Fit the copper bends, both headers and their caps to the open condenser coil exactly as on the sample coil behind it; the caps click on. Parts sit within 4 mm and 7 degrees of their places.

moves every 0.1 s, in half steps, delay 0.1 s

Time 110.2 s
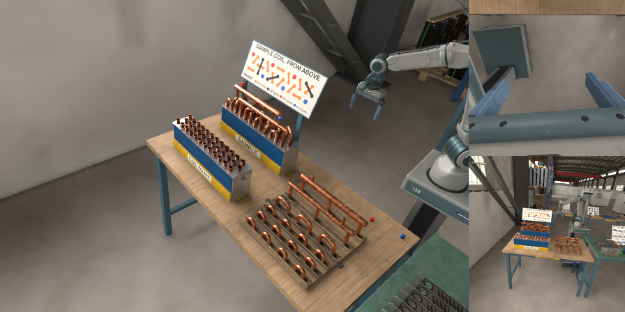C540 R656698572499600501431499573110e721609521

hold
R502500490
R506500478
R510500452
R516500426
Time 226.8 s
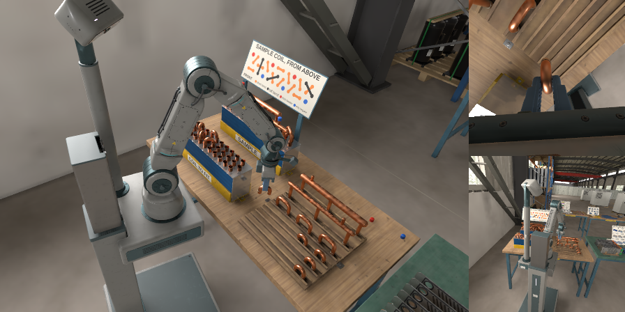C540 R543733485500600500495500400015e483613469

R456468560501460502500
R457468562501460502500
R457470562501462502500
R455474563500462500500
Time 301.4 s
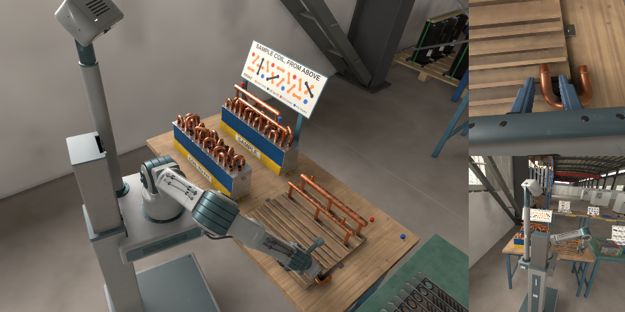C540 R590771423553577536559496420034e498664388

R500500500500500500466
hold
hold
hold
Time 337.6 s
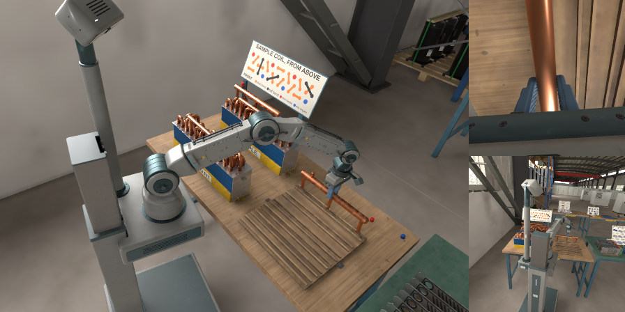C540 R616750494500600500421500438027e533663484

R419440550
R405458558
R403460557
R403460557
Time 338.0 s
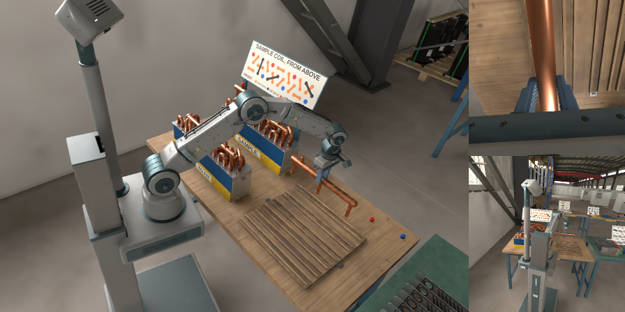C540 R601737503500600500421500438027e520645489

R403460557
R404460559
R404460559
R404462559
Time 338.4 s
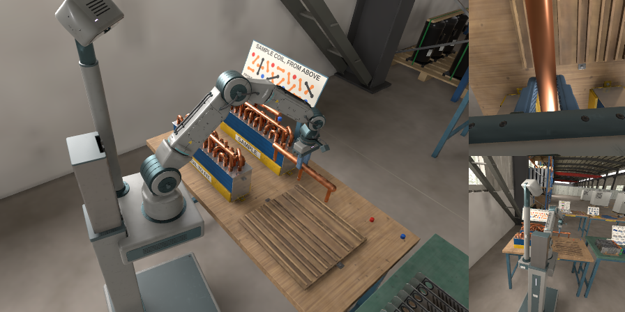C540 R581729515500600500421500438027e505632494

R404464559
R404466559
R404468559
R402472560
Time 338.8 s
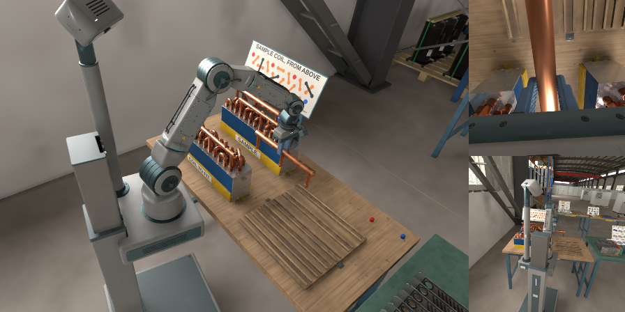C540 R562722527500600500421500438027e490623495

R402474560
R402474560
R402474560
R402474560
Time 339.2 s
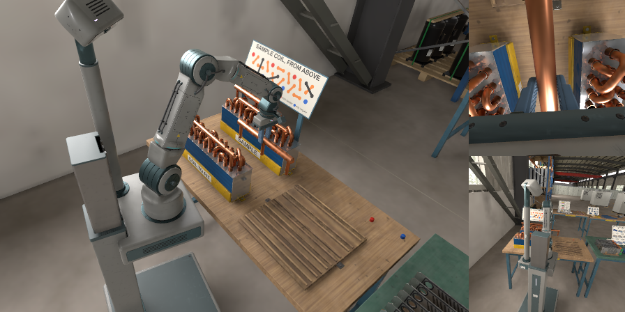C540 R541717540500600500421500438027e478617494

R402476560
R400476561500500500500
R400476561
R402474560
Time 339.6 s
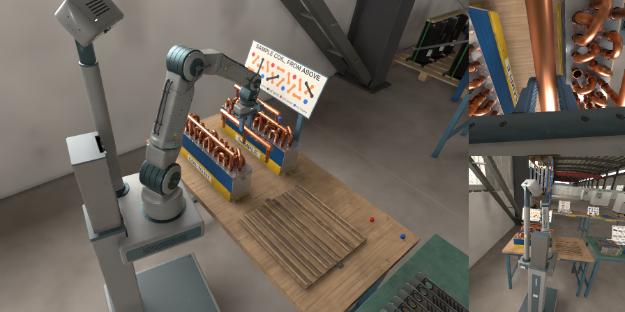C540 R521712552500600500421500438027e468614493

R403474562
R403476562
R402476560
R406476556
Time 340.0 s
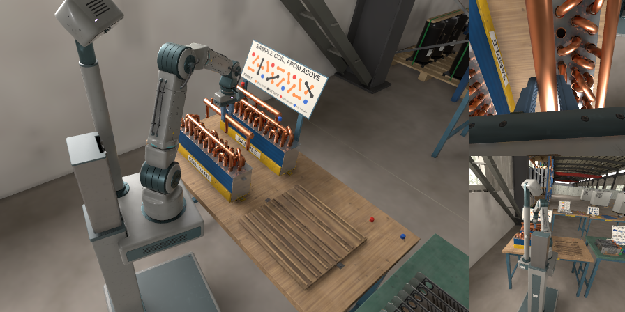C540 R501707565500600500421500439027e462613494

R417478551
R437488540
R457502527
R477528512500500500500
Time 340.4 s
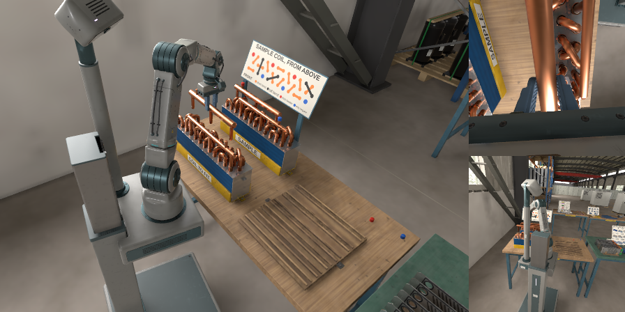C540 R484704575500600500421500438027e457614497

R493548503
R500548500
R502534499
R501516497
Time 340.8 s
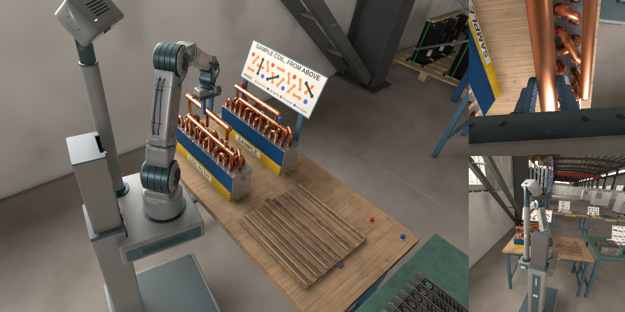C540 R481712577500600500421500439027e457615501

hold
hold
hold
R500504500
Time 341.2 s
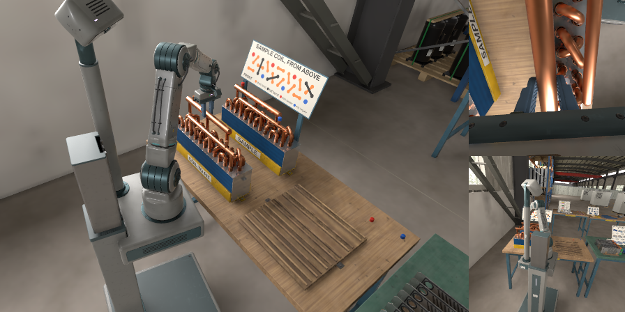C540 R481714577500600500421500439027e458616501

R500512500
R500520500
R500522500500498500500
R500520500
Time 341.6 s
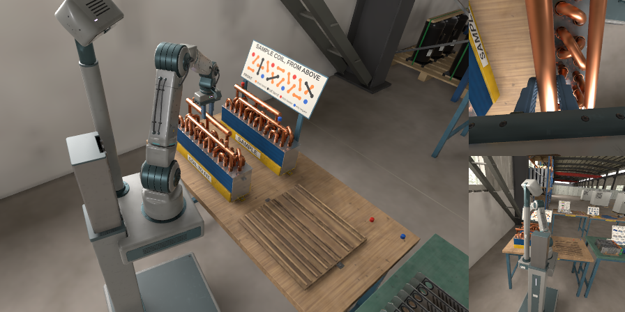C540 R481717577500600500421500438027e458616503

R499516498
hold
hold
hold
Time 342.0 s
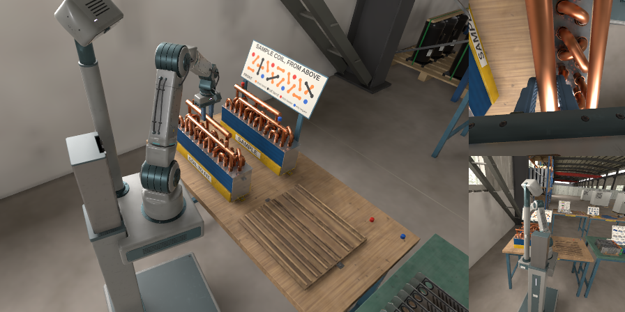C540 R481719577500600501422500438027e458617504

R500498500500500500500
hold
hold
hold
R500500500500500500510
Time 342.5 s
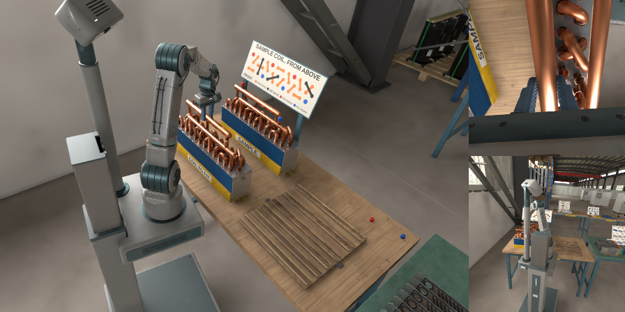C540 R481719577500600500422500438027e458617504

hold
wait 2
R500496500
R499488498
R500468496
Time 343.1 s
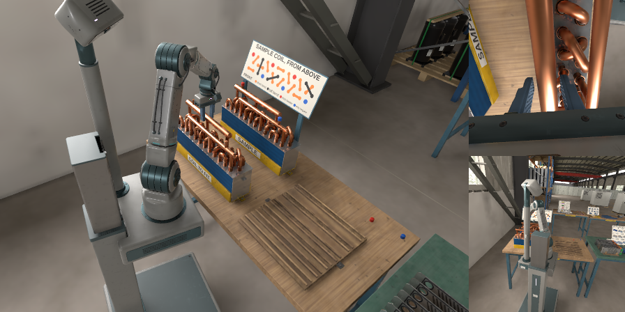C540 R481719577500600500422500438037e458617504

R500438489497498499500
R498418475497494499500
R495414452497490499500
R492422431497488497500
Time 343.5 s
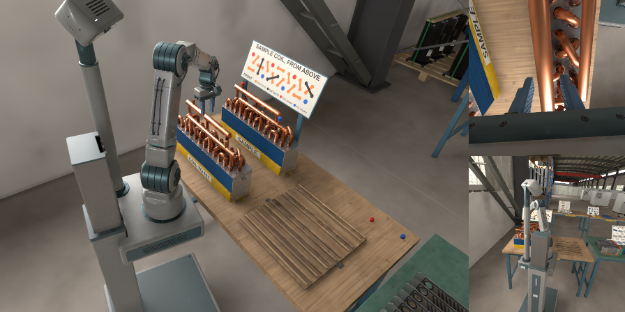C540 R481708575501600499423500437037e457614498

R491430419497486497500
R492438421497488497500
R493448429497490497500
R496458445497492499500
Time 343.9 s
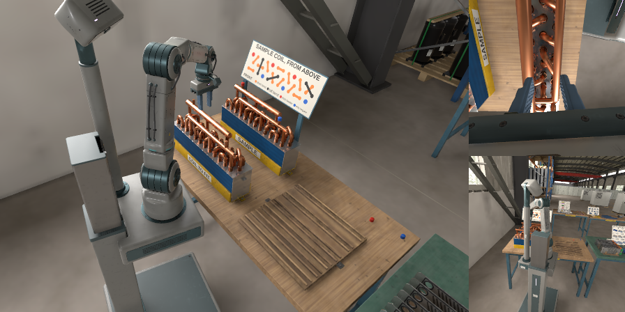C540 R479693560503600498429501430037e453608480

R495472463
R498484479498498501500
hold
hold
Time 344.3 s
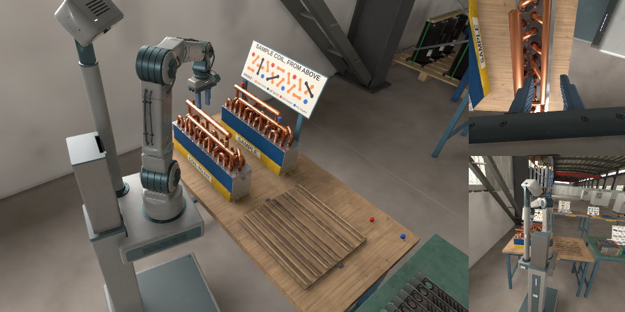C540 R478687551503600497431500427037e452607471

hold
hold
B498500498
B492500489
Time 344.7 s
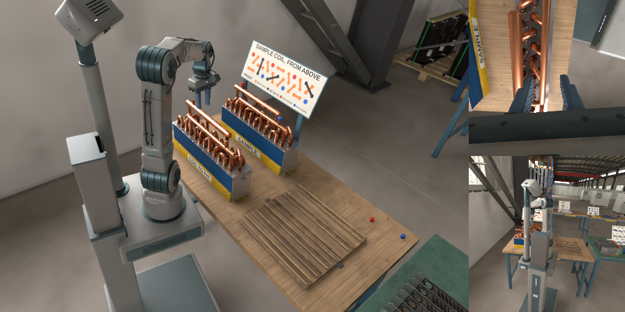C540 R478687551503600497431500427037e452607471

R499500498 B483500474
R498498496 B472501457
R500498496 B462502444
B455503435
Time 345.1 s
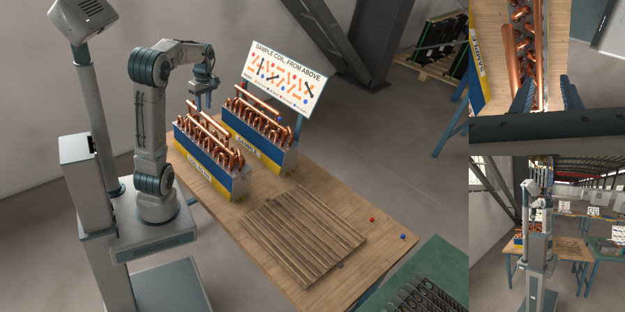C540 R479687544503600497425500433037e447607467

B451503429
R500500500 B448503425
B448503424
B450503426
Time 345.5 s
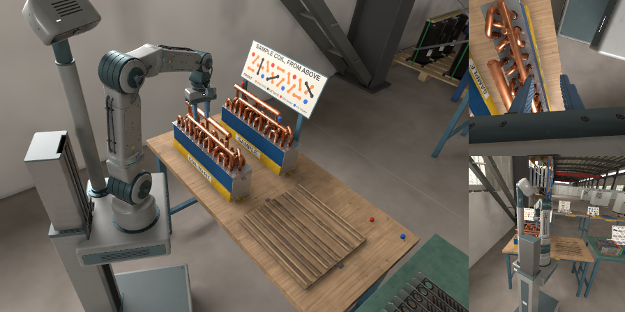C540 R478687525502600496413500450037e431607457

B455503433
B462502444
B471501458
B482501474
